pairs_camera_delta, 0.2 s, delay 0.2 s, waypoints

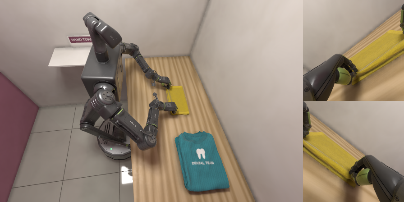R 167 68 1163, 25 44 86, 94 -32 -11, 0, tips 15 50 120, 22 52 124, 3 57 126, -12 49 122, -27 51 110. L 143 -118 1287, 28 57 77, -96 20 20, 0, tips 14 -47 121, 22 -58 126, 2 -55 125, -12 -50 121, -28 -52 109. Base. Camera 1020, 7 -56 -82

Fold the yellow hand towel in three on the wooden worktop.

R: position x=-2 y=+1 z=+2 rotation rx=-0.4 ry=-0.2 rz=+0.2 thumb thumb_x=+6 thumb_y=+28 thumb_z=-19 index index_x=-3 index_y=-20 index_z=-11 middle middle_x=+2 middle_y=-15 middle_z=-7 ring ring_x=-1 ring_y=+1 ring_z=+0 | L: position x=-1 y=+0 z=+2 rotation rx=+0.0 ry=-0.2 rz=+0.6 thumb thumb_x=+6 thumb_y=-31 thumb_z=-20 index index_x=-2 index_y=+24 index_z=-12 middle middle_x=+2 middle_y=+11 middle_z=-5 ring ring_x=+0 ring_y=-1 ring_z=+0 little little_x=+0 little_y=+0 little_z=+0 | base forward=+0 left=+0 turn_left=+0.0
